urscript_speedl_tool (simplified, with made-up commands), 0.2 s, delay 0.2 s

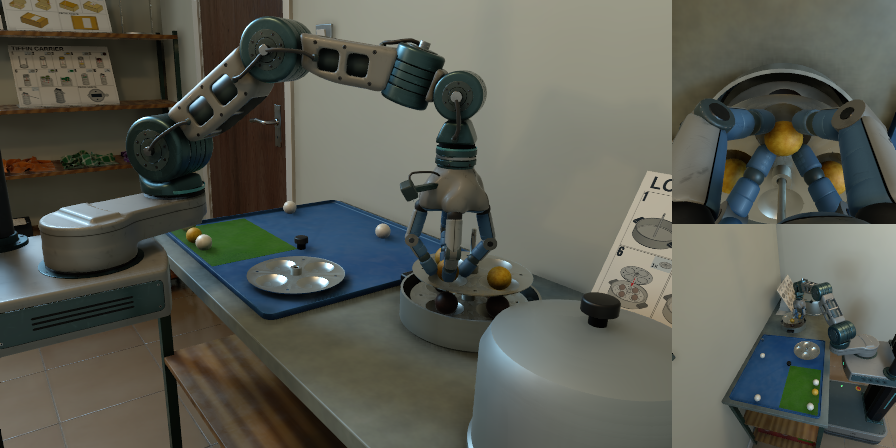R 177 312 803, -1 100 -1, 12 1 99, 30, tips 0 -25 157, 24 0 157, 0 25 156, -25 0 157. Base. Camera 1243, 0 29 96, 100 -1 0

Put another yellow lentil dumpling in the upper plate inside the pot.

speedl(in_tool([0.000, 0.000, 0.000, 0.00, 0.00, 0.00]), a=5)
rq_move(231)
set_thumb([0.000, -0.008, 0.005])
set_index([0.011, 0.005, 0.006])
set_middle([0.005, 0.009, 0.003])
set_ring([-0.013, 0.005, 0.004])
set_base([0.000, 0.000, 0.00])
